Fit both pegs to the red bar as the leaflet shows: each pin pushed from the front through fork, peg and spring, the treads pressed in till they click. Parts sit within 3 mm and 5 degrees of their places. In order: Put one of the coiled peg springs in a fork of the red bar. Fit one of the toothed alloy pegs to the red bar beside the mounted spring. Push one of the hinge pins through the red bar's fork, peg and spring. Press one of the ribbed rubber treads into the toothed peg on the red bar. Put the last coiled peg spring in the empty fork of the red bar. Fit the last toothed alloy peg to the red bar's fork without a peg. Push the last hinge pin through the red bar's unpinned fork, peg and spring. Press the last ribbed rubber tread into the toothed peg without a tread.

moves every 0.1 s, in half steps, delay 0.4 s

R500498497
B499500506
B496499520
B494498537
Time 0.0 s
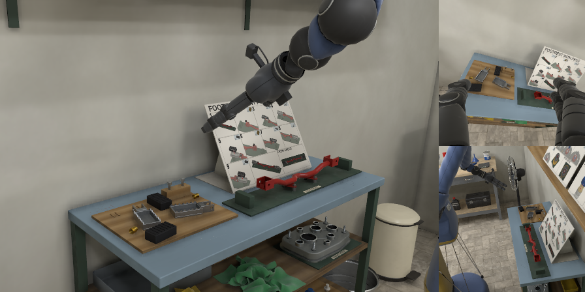C516 R511549493457557570570473566153t500408677i515590678m485590678e588425497

B492497550
R501498496 B490496557
B490496556
B491497549
B494498534
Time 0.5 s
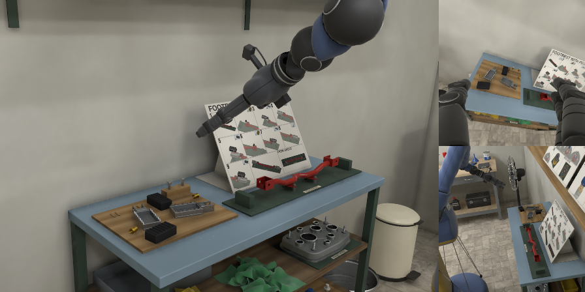C516 R506549478450557565563473573153t500408677i515590678m485590678e582425489

B497499516
hold
hold
hold
hold
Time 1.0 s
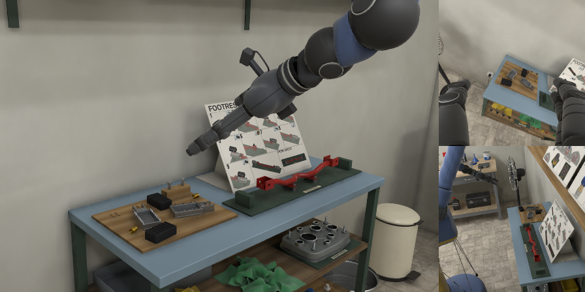C516 R501549454441557557552472581153t500408677i515590678m485590678e575425477

hold
hold
hold
hold
hold
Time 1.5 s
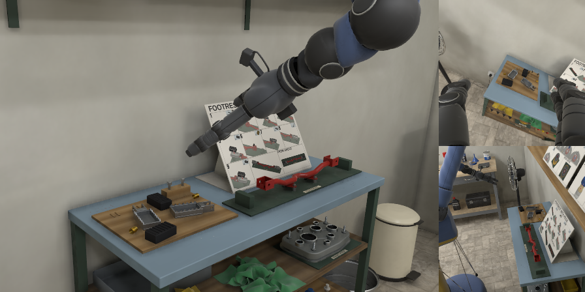C516 R501549455441557557552473581153t500408677i515590678m485590678e575425478

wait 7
R502504513499500501500t500507500i500493500m500493500e511490499
R501512531496502502500t500512500i500488500m500488500e527478497
R501520552493502502500t500511500i500489500m500489500e536472503
R503528571489504503500t500509499i500490499m500490499e526484534
R503534589485506505500t500507499i500489499m500489499e508504586
R500540603480508507500t500506500i500489500m500489500e500520622
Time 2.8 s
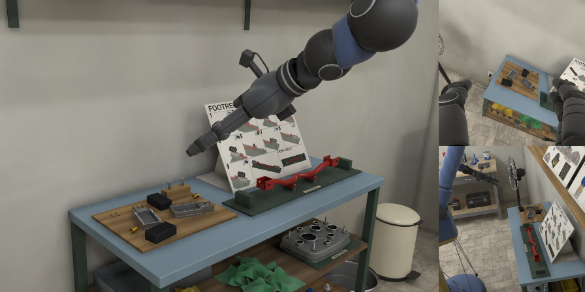C516 R501551458441558557553474581145t500415677i515583679m485583679e578422477

R500538595480508507500t500506500i500488500m500488500e503524622
R502532581482508505500t500507500i500488500m500488500e505524610
R502528575482508505500t500508500i500488500m500488500e504538629
R501532582480510507500t500508500i500488500m500488500e512550650
R500540600476512508500t500509500i500488498m500488498e530558657
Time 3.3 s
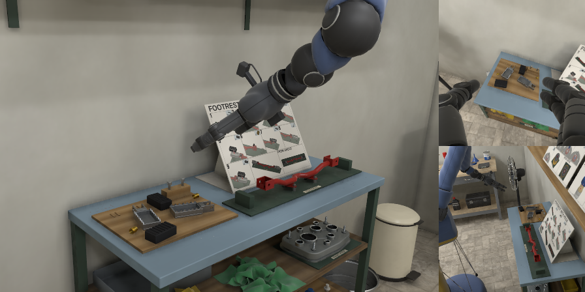C516 R501560480441562552558487581118t500427677i515567678m485567678e581422492

R499542605473514508500t500509500i500488493m500488493e547560656
R499540602475514507500t500510500i500488488m500488488e555564650
R499540599475514507500t500510500i500487485m500487485e565570646
R497544601475514507500t500510498i500489489m500489489e571576641
R494554598476512505500t500512490i500490494m500490494e568584627
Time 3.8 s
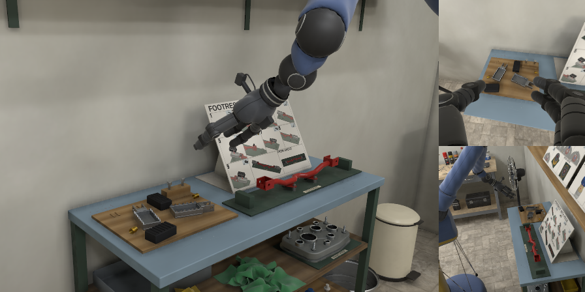C516 R500572509442570543567510574083t500441677i515545675m485545675e588436537

R491562595476512505500t500512485i500491498m500491498
R485570584479512505500t500512485i500495500m500495500
R482576573482510505500t500510491i500496500m500496500
R478570553486508503500t500508496e525604574
R480560536490506502500t500506499e520616570
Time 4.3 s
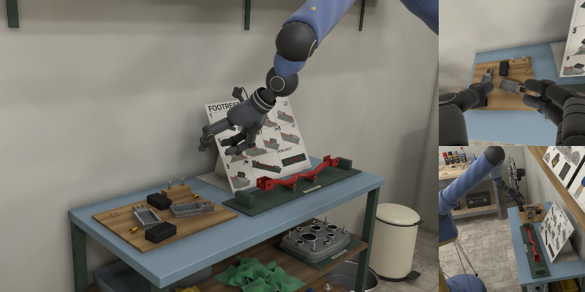C516 R498587537444576533575529560046t500459668i515527660m485527660e605456572

R487546520493504502500t500505500e518604557
R491530510e515582540
R496510502499500501500t500504499i500498499m500498499e509548522
R500500497t500502500i500499500m500499500e509518511
Rt500501500i500498500m500498500
